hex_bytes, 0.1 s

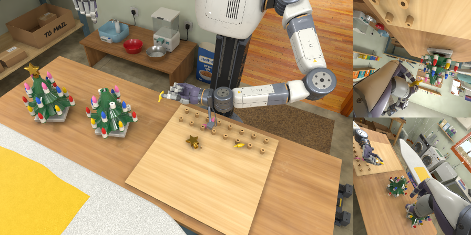R -298 460 906, 0 100 0, 12 0 -99, 11, tips 15 29 124, 15 66 125, 7 44 75, -10 40 66, -21 39 60. L -48 672 715, -95 -27 -13, 27 -60 -76, 3, tips 15 -33 124, 16 -58 125, 7 -44 65, -10 -42 57, -22 -41 52. Base. Camera 843, 0 74 67, 100 0 0

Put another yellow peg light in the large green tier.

800800800800800800E2C8008008008008008008008008008008008008008008007F17B187D75086777AFFF80880D8048008008008007FF80E800800800800800800800800800
